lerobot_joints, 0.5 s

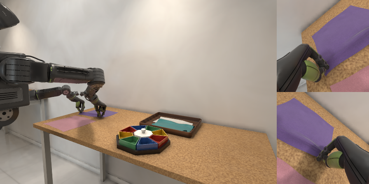R joints 84 21 -111 79 -132 50 -98, 608 -68 24, 2 5 -100, 100 0 2, 0, tips 12 56 119, 23 43 123, 5 69 123, -10 43 56, -22 42 51. L joints 48 26 -51 82 28 -67 43, 610 140 23, 2 -5 -100, -100 2 -2, 0, tips 13 -44 120, 23 -43 123, 6 -54 122, -10 -43 56, -22 -42 51. Torso joints 414. Base. Camera -281 -955 386, 85 51 -14, 52 -86 1
{"right_j1.pos": 84.3, "right_j2.pos": 20.7, "right_j3.pos": -110.8, "right_j4.pos": 78.6, "right_j5.pos": -132.2, "right_j6.pos": 50.3, "right_j7.pos": -97.5, "right_grip.pos": 0, "right_thumb_x.pos": 12.4, "right_thumb_y.pos": 56.3, "right_thumb_z.pos": 119.4, "right_index_x.pos": 22.8, "right_index_y.pos": 43.2, "right_index_z.pos": 122.9, "right_middle_x.pos": 5.3, "right_middle_y.pos": 68.9, "right_middle_z.pos": 123.5, "right_ring_x.pos": -10.2, "right_ring_y.pos": 42.5, "right_ring_z.pos": 55.8, "right_little_x.pos": -21.8, "right_little_y.pos": 41.6, "right_little_z.pos": 50.9, "left_j1.pos": 48.0, "left_j2.pos": 25.7, "left_j3.pos": -51.3, "left_j4.pos": 81.7, "left_j5.pos": 27.8, "left_j6.pos": -67.3, "left_j7.pos": 42.7, "left_grip.pos": 0, "left_thumb_x.pos": 12.8, "left_thumb_y.pos": -43.6, "left_thumb_z.pos": 120.0, "left_index_x.pos": 22.5, "left_index_y.pos": -42.9, "left_index_z.pos": 122.9, "left_middle_x.pos": 5.6, "left_middle_y.pos": -54.3, "left_middle_z.pos": 121.6, "left_ring_x.pos": -10.0, "left_ring_y.pos": -42.9, "left_ring_z.pos": 56.0, "left_little_x.pos": -21.8, "left_little_y.pos": -42.0, "left_little_z.pos": 51.1, "t1.pos": 414.2, "forward.pos": 0.0, "left.pos": 0.0, "turn_left.pos": 0.0}

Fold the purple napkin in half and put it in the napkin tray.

{"right_j1.pos": 86.1, "right_j2.pos": 21.6, "right_j3.pos": -110.3, "right_j4.pos": 80.6, "right_j5.pos": -131.3, "right_j6.pos": 51.7, "right_j7.pos": -97.9, "right_grip.pos": 0, "right_thumb_x.pos": 19.5, "right_thumb_y.pos": 77.6, "right_thumb_z.pos": 106.4, "right_index_x.pos": 18.0, "right_index_y.pos": 32.4, "right_index_z.pos": 117.1, "right_middle_x.pos": 5.2, "right_middle_y.pos": 58.1, "right_middle_z.pos": 120.2, "right_ring_x.pos": -10.6, "right_ring_y.pos": 42.1, "right_ring_z.pos": 56.2, "right_little_x.pos": -21.1, "right_little_y.pos": 40.7, "right_little_z.pos": 51.7, "left_j1.pos": 49.1, "left_j2.pos": 26.1, "left_j3.pos": -50.6, "left_j4.pos": 83.4, "left_j5.pos": 28.5, "left_j6.pos": -69.3, "left_j7.pos": 42.6, "left_grip.pos": 0, "left_thumb_x.pos": 18.8, "left_thumb_y.pos": -65.4, "left_thumb_z.pos": 108.9, "left_index_x.pos": 17.6, "left_index_y.pos": -31.0, "left_index_z.pos": 116.2, "left_middle_x.pos": 5.6, "left_middle_y.pos": -45.3, "left_middle_z.pos": 117.5, "left_ring_x.pos": -10.4, "left_ring_y.pos": -42.5, "left_ring_z.pos": 56.0, "left_little_x.pos": -21.3, "left_little_y.pos": -41.3, "left_little_z.pos": 51.3, "t1.pos": 414.3, "forward.pos": 0.1, "left.pos": -0.2, "turn_left.pos": 0.0}
